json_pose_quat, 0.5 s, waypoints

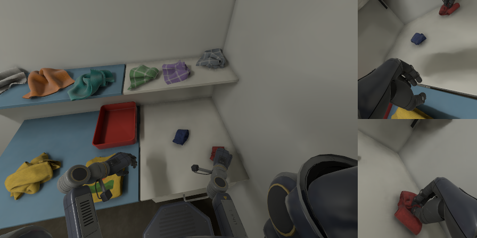R 361 -273 797, 37 -26 -89, 74 -50 45, 0, tips 14 40 124, 21 52 126, 5 50 125, -12 47 121, -27 49 109. L 349 172 851, 6 -7 -100, -64 76 -9, 23, tips 15 -28 124, 21 -66 125, 4 -66 125, -12 -66 121, -28 -68 109. Base. Head -10 52. Camera 110 -18 1490, 60 -10 -79, -17 -98 0
{"right": {"position": [0.361, -0.273, 0.797], "rotation": [0.206, 0.860, 0.454, 0.108], "gripper": 0.000, "thumb": [0.014, 0.040, 0.124], "index": [0.021, 0.052, 0.126], "middle": [0.005, 0.050, 0.125], "ring": [-0.012, 0.047, 0.121], "little": [-0.027, 0.049, 0.109]}, "left": {"position": [0.349, 0.172, 0.851], "rotation": [0.018, -0.342, 0.938, -0.042], "gripper": 0.023, "thumb": [0.015, -0.028, 0.124], "index": [0.021, -0.066, 0.125], "middle": [0.004, -0.066, 0.125], "ring": [-0.012, -0.066, 0.121], "little": [-0.028, -0.068, 0.109]}, "base": [0.000, 0.000, 0.000], "head": [-0.174, 0.906]}

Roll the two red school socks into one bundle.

{"right": {"position": [0.351, -0.266, 0.800], "thumb": [0.016, 0.047, 0.119], "index": [0.020, 0.052, 0.123], "middle": [0.004, 0.055, 0.124], "ring": [-0.013, 0.058, 0.122], "little": [-0.028, 0.059, 0.110]}, "left": {"position": [0.348, 0.172, 0.851], "gripper": 0.024, "little": [-0.027, -0.068, 0.109]}}
